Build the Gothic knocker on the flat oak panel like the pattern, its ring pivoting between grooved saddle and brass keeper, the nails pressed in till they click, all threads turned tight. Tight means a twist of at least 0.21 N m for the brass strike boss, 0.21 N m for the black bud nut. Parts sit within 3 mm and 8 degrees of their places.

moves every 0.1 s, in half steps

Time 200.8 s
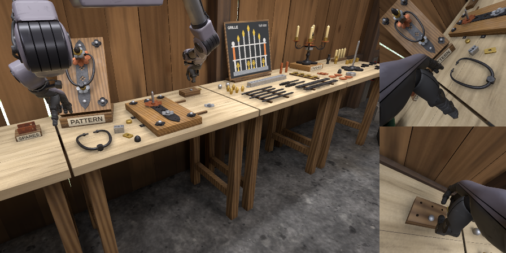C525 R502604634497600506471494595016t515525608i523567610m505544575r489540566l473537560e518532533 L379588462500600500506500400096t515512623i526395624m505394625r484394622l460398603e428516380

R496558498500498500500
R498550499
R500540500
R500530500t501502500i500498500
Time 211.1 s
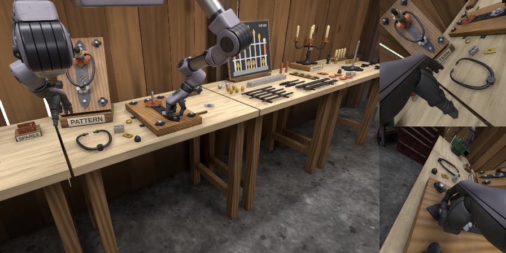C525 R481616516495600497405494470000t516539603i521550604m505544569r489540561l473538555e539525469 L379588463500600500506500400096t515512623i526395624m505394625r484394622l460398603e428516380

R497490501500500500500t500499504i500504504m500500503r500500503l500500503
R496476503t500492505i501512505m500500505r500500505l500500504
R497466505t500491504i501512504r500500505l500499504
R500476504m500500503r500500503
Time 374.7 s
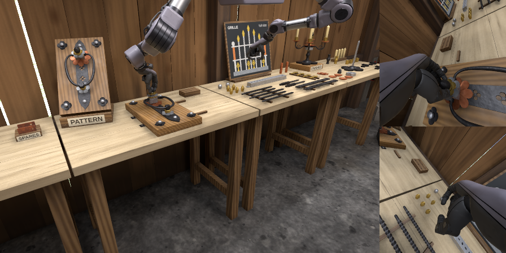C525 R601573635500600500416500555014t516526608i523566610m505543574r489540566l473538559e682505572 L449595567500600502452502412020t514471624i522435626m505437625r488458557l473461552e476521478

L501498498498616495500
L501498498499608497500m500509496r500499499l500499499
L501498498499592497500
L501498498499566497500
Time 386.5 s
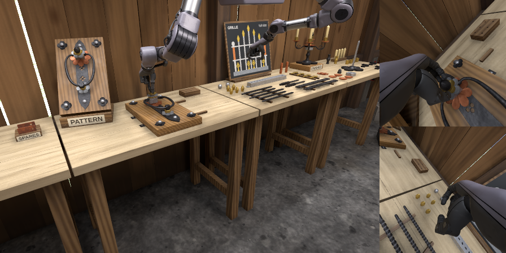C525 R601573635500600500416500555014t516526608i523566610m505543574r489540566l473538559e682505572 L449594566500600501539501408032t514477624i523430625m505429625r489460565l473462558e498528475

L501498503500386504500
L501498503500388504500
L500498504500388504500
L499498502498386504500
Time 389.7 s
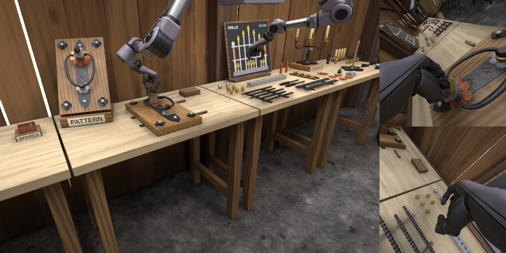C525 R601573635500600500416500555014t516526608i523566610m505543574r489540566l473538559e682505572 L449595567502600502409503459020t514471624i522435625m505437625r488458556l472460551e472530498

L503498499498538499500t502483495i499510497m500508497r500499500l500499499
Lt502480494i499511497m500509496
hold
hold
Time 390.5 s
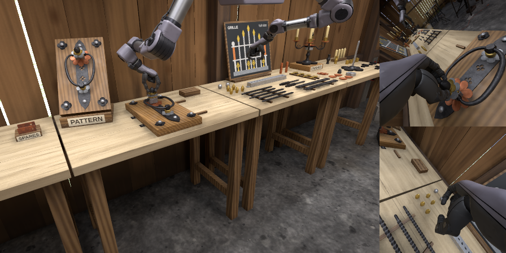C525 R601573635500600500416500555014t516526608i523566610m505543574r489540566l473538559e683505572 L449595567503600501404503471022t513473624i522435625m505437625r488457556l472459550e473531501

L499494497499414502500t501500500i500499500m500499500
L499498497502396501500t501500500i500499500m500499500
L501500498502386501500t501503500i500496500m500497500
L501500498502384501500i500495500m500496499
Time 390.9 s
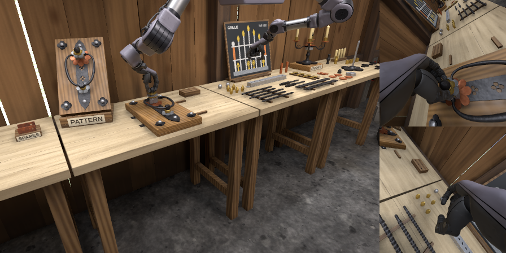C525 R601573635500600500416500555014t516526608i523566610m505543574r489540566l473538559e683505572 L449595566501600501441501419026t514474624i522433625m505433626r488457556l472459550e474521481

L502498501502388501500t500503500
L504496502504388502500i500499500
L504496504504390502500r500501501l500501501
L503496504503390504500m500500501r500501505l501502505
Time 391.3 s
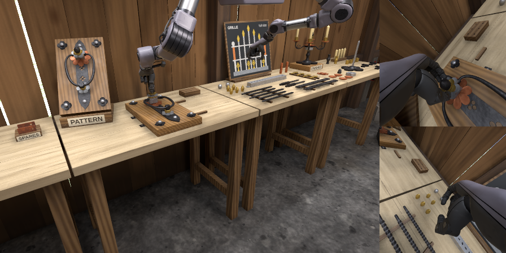C525 R601573635500600500416500555014t516526608i523566610m505543574r489540566l473538559e682505572 L449595566500600501528501404032t514477624i523429625m505430625r488457556l472460550e494526474

L503496504503390504500t501500500r500503506l501502506
L501498503503386504500r500502507l500502507
L501498503501386503500r500501505
L500496504500386504500r500500504
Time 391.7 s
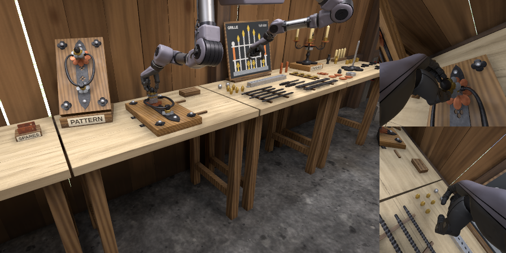C525 R601573635500600500416500555014t516526608i523566610m505543574r489540566l473538559e682505572 L449595566499600501584501446032t515477624i523430625m505430626r489460563l473462557e521538490

L498496504500384504500l500500501
L498498504499384502500l500500501
L498500504499386502500
L496500503498388504500t500499500i500501500m500502500
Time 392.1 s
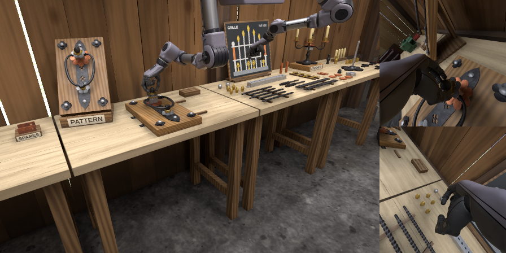C525 R601573635500600500416500555014t516526608i523566610m505543574r489540566l473538559e682505572 L449595567499600499593502536032t515477624i523430625m505430626r489460566l473462559e527545514

L497502501498400504500t500495500i500505500m500505500
L497502501498418504500m500506500
L498500499499450502500t500495500i499505500m500506500
Lt500498500i499506500m500506500
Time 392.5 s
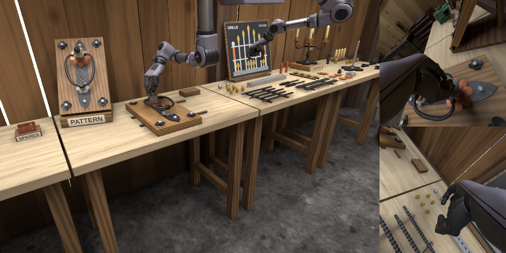C525 R601573635500600500416500555014t516526608i523566610m505543574r489540566l473538559e682505572 L449595567498600497558503581024t515473625i522434626m505435626r489460566l473462559e519546528

L499500497500518500500t500498499i500502499m500502499
L500500500500550500500t501489497i500505498m500504497r500500498l500500499
L500502500500580500500t502480494i499507497m500507496r500500497l500500497
L500500500500600500500t502478493i499510497m500509496
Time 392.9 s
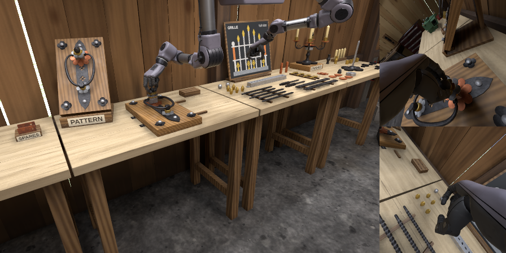C525 R601573635500600500416500555014t516526608i523566610m505543574r489540566l473538559e682505572 L449596567498600497581503558021t515472624i522435625m505437625r489460564l473462558e524546521

L501498498502610501500r500500497
L499500497502614501500r500500497l500500498
L499500497503616499500i499511497l500500498
L500498500503614499500r500500497l500500498
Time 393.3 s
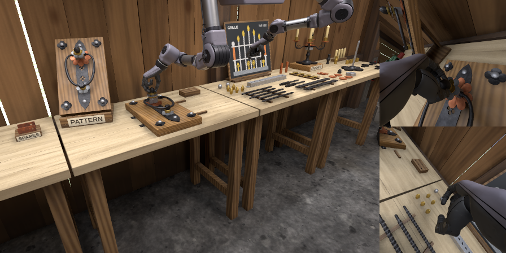C525 R601573635500600500416500555014t516526608i523566610m505543574r489540566l473538559e683505572 L449596567497600499598502481020t515471624i522435625m505437625r489460561l473462555e526541499

L500498500503614499500l500499498
L501500498503616499500
L501500498501612498500r500499498l500499498
L501500498501610498500
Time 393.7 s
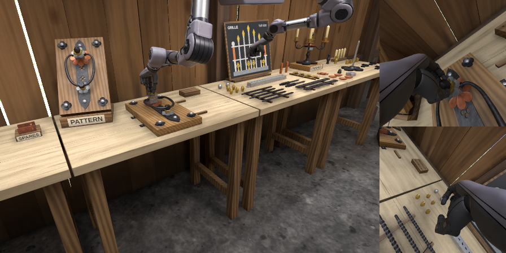C525 R601573635499600500416500555014t516526608i523566610m505543574r489540566l473538559e683505572 L449596567498600501551502414020t515471624i522435625m505437625r489460558l473461553e505532478

L501500498502608496500
L501500498500606496500t501481494r500499499l500499499
L501500498499608497500
L501500498499614497500
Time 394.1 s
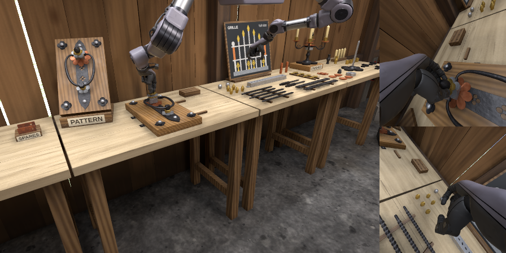C525 R601573635500600500416500555014t516526608i523566610m505543574r489540566l473538559e683505572 L449596567499600502476502403020t515471624i522435625m505437625r488458557l472461552e479521477

L501500498500616496500m500510496r500499499l500499499
L501500498500616496500
L501498498499604497500
L501498498496582498500
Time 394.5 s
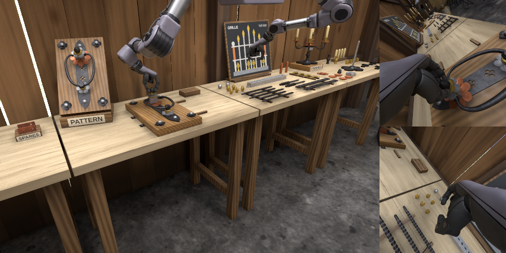C525 R601573635500600500416500555014t516526608i523566610m505543574r489540566l473538559e682505572 L449596567502600502413503451020t514471624i522435625m505437625r488457556l472460551e472528495

L501498498496556498500
hold
L502498496498506499500
Lt504480494i499510497
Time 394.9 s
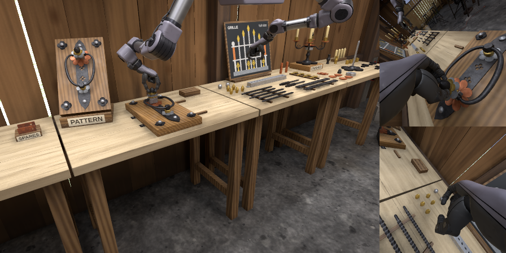C525 R601573635500600500416500555014t516526608i523566610m505543574r489540566l473538559e682505572 L449596567503600501403503475020t513471624i522436625m505437625r488457556l472460551e473532504

Lt504481494i499509497m500509496
Lt502491498i500504499m500504499
L502496496t499500500i500499500m500500501
L502494496500482500500m500499500
L499494497500454500500t500500499i500499500
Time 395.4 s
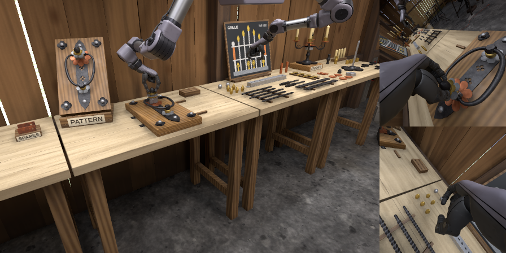C525 R601573635500600500416500555014t516526608i523566610m505543574r489540566l473538559e682505572 L449595567503600501404503471023t513474624i522435625m505436626r488457556l472460551e473532502

L499494497499424502500t501500499i500499500m500499499
L501496498499400502500t501501500i500498500m500499499
L501498498502390501500t500504500i500496500m500497499
L500500500502386501500t500503500m500497499
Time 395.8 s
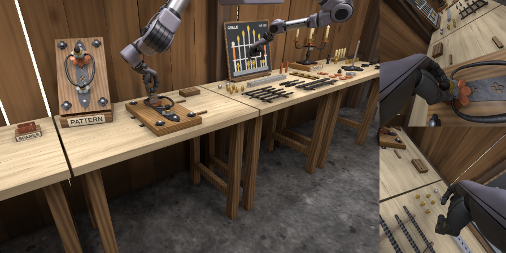C525 R601573635500600500416500555014t516526608i523566610m505543574r489540566l473538559e683505572 L449595566501600500442501418027t514475624i522432625m505432625r488457556l472460551e473522483

L500500500502386501500
L503498504504388500500
L503496504505392503500i500501500m500501500
L503496504503390504500
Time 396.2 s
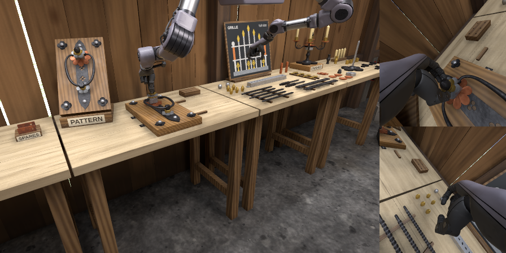C525 R601573635500600500416500555014t516526608i523566610m505543574r489540566l473538559e682505572 L449595566500600501529501404031t513477624i523430625m505431625r488457556l472460551e491525474

L503498504501390503500m500500501r500502504l500502504
L502498505503388504500t501500501r500501505
L500498504503384504500r500501504
L501498503501386503500r500500503l500500502
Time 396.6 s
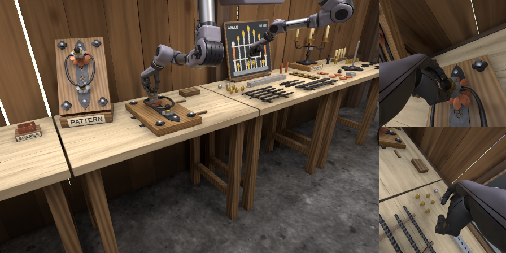C525 R602573635500600500416500555014t516526608i523566610m505543574r489540566l473538559e682505572 L449595566499600501585502448031t514477624i522431625m505430625r488459560l473462555e519538488

L498496504499386502500i500499500r500501503l500500502
L500498504499386502500r500501504l500501503
L498500504500386504500l500501503
L498502504498384504500r500500503l500501503
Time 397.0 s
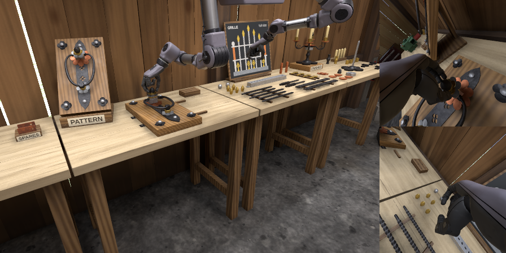C525 R601573635500600500416500555014t516526608i523566610m505543574r489540566l473538559e682505572 L449595566498600499596502527031t514477625i523430625m505430625r489460564l473462558e527544511

L498502504499392502500t501496500i500503500m500504500r500500502
L496502503499410502500t501494500i500505500m500505500
L498502499499438502500i500505500m500506500
L498500499499470502500t500498500i500505500m500506500
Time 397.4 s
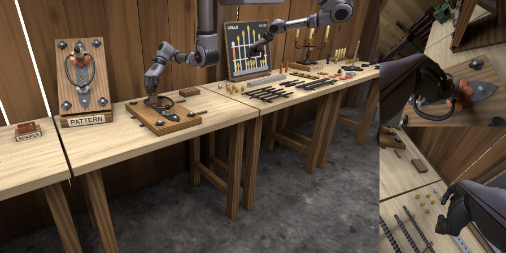C525 R601573635500600500416500555014t516526608i523566610m505543574r489540566l473538559e682505572 L449596567498600497558503581023t515473625i522434626m505436626r489460566l473463559e520546527

L498500499500504500500t500500499i500501500m500506500
L498500499500538500500t501495499i500502499m500502499
L500500500500568500500t502486496i500505498m500504497r500500498l500500498
L500500500500592500500t501481495i499507498m500505497r500500497
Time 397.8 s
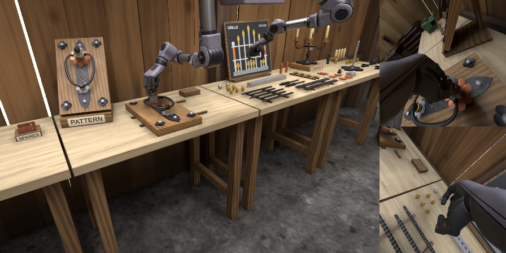C525 R601573635500600500416500555014t516526608i523566610m505543574r489540566l473538559e682505572 L449596567498600498582503557021t515472624i522434625m505437625r489460565l473463558e523546523

L500500500500610500500i499508498l500500497
L498500499502612501500t501483495i499509498m500507497r500500497
L498500499503616499500t502481494i499511497m500508496r500500497l500500498
L500500500503612499500t502479493i499511497m500509496l500500498
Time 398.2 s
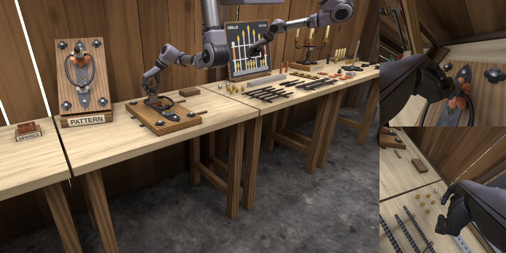C525 R601573635500600500416500555014t516526608i523566610m505543574r489540566l473538559e683505572 L449596567498600499597502477020t515471624i522435625m505438625r489460561l473463556e527542501

L500500500503612499500r500500497l500500498
L500500500503612499500i499512497l500500498
L501500498501614498500r500499497l500499498
L501500498501612498500
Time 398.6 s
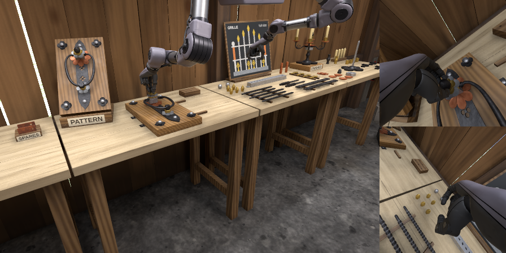C525 R601573635500600500416500555014t516526608i523566610m505543574r489540566l473538559e683505572 L449596566498600501557502418020t514470624i522434626m505437625r488459559l473462554e508533480

L502500501502608496500
L501500498500608496500t503480494i499512496r500499498l500499498
L501502498499608497500
L501500498499608497500
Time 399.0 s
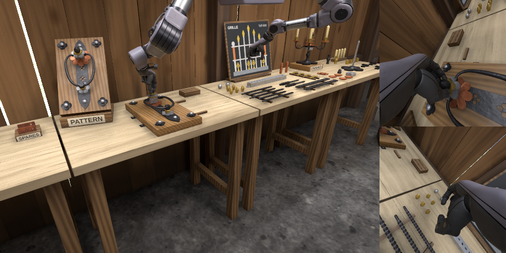C525 R601573635500600500416500555014t516526608i523566610m505543574r489540566l473538559e683505572 L448596567499600502482502402020t514471624i522435625m505437625r488458556l473461552e481522476

L502500496499612497500
L504500497499616497500r500499500l500499500
L504500497499610497500
L502500496497592496500
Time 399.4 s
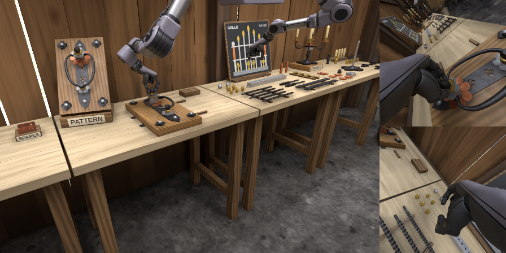C525 R601573635500600500416500555014t516526608i523566610m505543574r489540566l473538559e682505572 L449596567502600502412503454020t514471624i522435625m505437625r488457556l472460551e472528493

L502500496497566496500
L502500496498536499500
hold
hold
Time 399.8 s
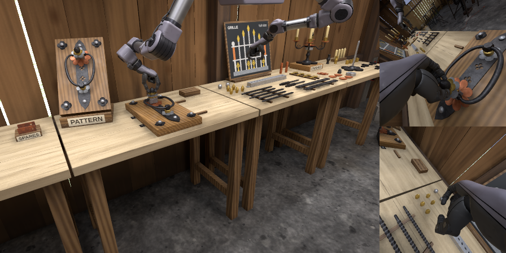C525 R601573635500600500416500555014t516526608i523566610m505543574r489540566l473538559e682505572 L449596567503600501403503475020t514471624i522435625m505437625r488457556l472460551e473532504

hold
L502498496t503486496i499507498m500506498
L502496496497494501500t501497499i500502499m500501499
L502494496497472501500t500501500i500499500m500499500
L500492496500446500500
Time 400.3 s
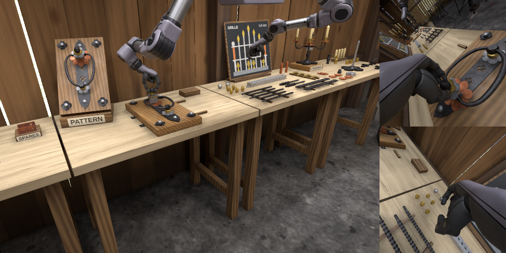C525 R601573635500600500416500555014t516526608i523566610m505543574r489540566l473538559e682505572 L449595567503600500407503463023t513474625i522435625m505436625r488457556l472460551e473531502

L500494496500418500500t500499500i500498500m500499500
L501500498499400502500t501500500i500498500m500499500
L501500498499390502500t500503500i500496500m500498499
L500500500501388503500t500504500m500497499
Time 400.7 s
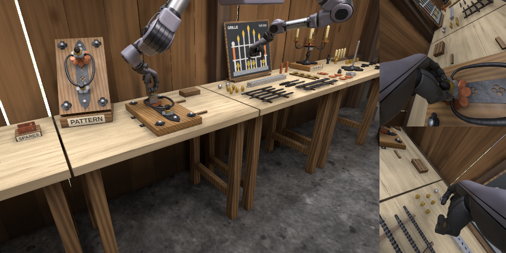C525 R601573635500600500416500555014t516526608i523566610m505543574r489540566l473538559e683505572 L449595566502600500454501411028t514475624i522431625m505432625r488457556l472460551e473522482

L500500500504390502500t500503500i500498500
L501498503504388502500
L503496504503392504500
L503496504503388504500m500501500
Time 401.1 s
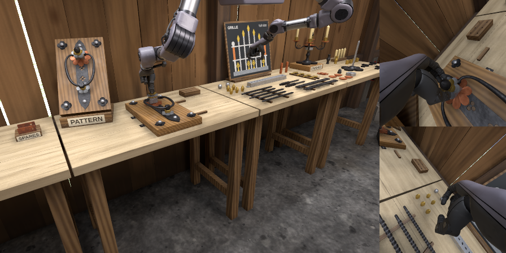C525 R601573635500600500416500555014t516526608i523566610m505543574r489540566l473538559e682505572 L449595566500600501533501405031t514477624i523430625m505431625r488457556l472460551e492526474

L503498504503390504500m500500501r500501501l500500501
L501498503502392505500m500499500r500502505l500501504
L500496504500388504500t501500500m500499500r500501505
L500496504500390504500r500501505l500502505
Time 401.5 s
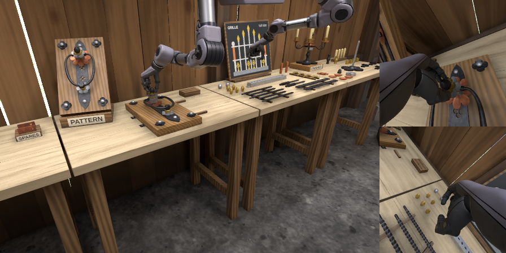C525 R602573635500600500416500555014t516526608i523566610m505543574r489540566l473538559e682505572 L449595566499600500591501458032t514477624i523430625m505430625r488459560l473461555e519538488

L498496504500392504500r500501504
L498498504501392503500r500501504l500501503
L498498504499390502500r500501503l500500502
L496498503498392504500r500500502l500500502
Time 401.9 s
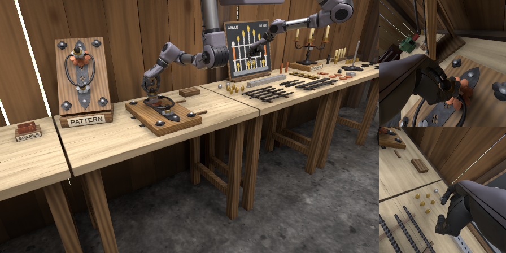C525 R601573635500600500416500555014t516526608i523566610m505543574r489540566l473538559e682505572 L449595566499600499597501525032t515477624i523430625m505430625r489460564l473462558e527544511

L496498503498390504500
L497500501498394504500t500498500i500501500m500501500r500500501
L497502501498406504500t500494500i500504500m500504500
L497500501499430502500
